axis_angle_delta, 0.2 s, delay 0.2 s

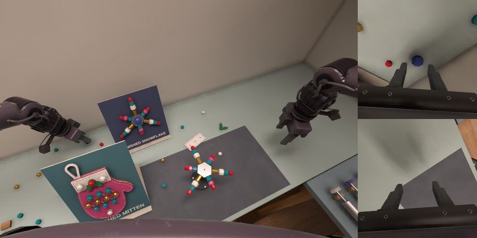R 478 -379 933, 0 0 -100, -100 8 0, 60. L 491 426 839, 23 -11 -97, 43 90 0, 42. Base. Head 2 54. Camera 128 2 1507, 58 2 -82, 3 -100 0

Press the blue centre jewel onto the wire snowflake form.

right position: 0.0 0.0 0.0; rotation: 0.99 0.13 -0.02 0.1
left position: 0.1 0.0 -2.1; rotation: -0.03 -0.99 0.16 0.1
base: 0.0 0.0 0.0
